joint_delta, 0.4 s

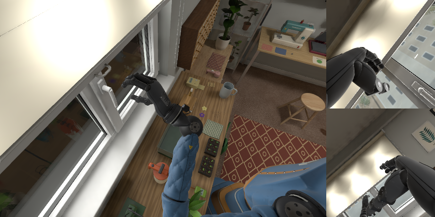R joints 86 42 -27 112 -91 48 -88, 384 -99 1861, -13 99 0, 94 12 31, 96, tips 17 -13 122, 29 106 124, 6 107 125, -18 107 121. L joints 66 79 -43 115 -8 -69 55, 518 561 1690, 61 75 -26, -39 0 -92, 42, tips 16 -17 124, 26 -75 125, 6 -75 124, -15 -76 121. Torso joints 703. Camera 182 591 2075, 51 -21 -84, -35 -94 2

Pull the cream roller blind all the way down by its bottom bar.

R501500500499500500500500 L565450521416502515571488t500493500i500505500m500505500r500505500
